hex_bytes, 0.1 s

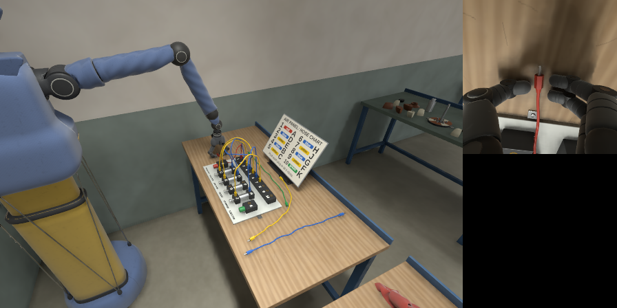R -118 995 1418, 0 100 -1, 87 0 50, 29, tips 0 -27 158, 15 25 160, -15 25 160. Base. Camera 1847, -1 57 82, 100 2 0

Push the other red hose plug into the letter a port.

800800800800800800CDF800800800800800800800800800800800800
